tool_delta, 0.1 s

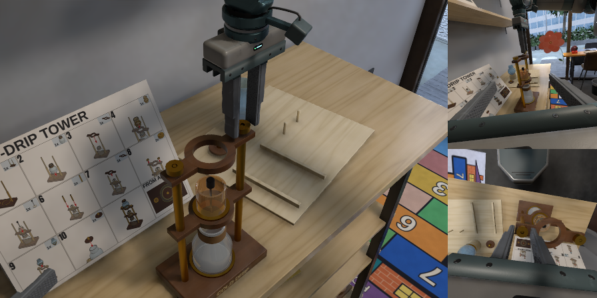R 34 470 594, 0 100 0, -73 0 -69, 38. L -156 499 278, 46 10 88, 89 0 -46, 128. Camera 1611, 0 67 75, 100 -1 0

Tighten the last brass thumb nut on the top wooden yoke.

R500500501500500442500
